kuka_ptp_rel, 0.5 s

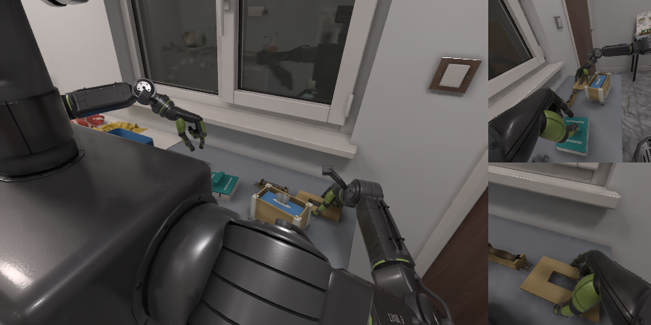R joints 35 40 -31 84 56 -54 31, 592 -239 17, 4 46 -88, 100 -8 1, 55, tips 15 -1 125, 16 95 125, 6 44 67, -9 40 59, -21 39 54. L joints 77 61 -73 101 120 -55 -17, 465 159 199, -18 -38 -91, -60 77 -21, 4, tips 15 -33 125, 15 -60 126, 7 -44 74, -10 -40 66, -21 -39 59. Torso joints 350. Base. Camera -67 -248 541, 78 35 -52, 43 -90 3

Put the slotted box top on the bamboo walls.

R: PTP_REL {A1 5.79, A2 2.55, A3 1.72, A4 6.13, A5 1.64, A6 -9.56, A7 4.70}
R: GRIP(40.2)
R: SET_middle({middle_x 0.0, middle_y 1.1, middle_z -3.8})
R: SET_ring({ring_x -0.4, ring_y 1.2, ring_z -2.3})
R: SET_little({little_x -0.3, little_y 0.8, little_z -1.0})
L: PTP_REL {A1 0.00, A2 0.04, A3 0.00, A4 0.06, A5 0.00, A6 0.02, A7 0.01}
L: GRIP(4.5)
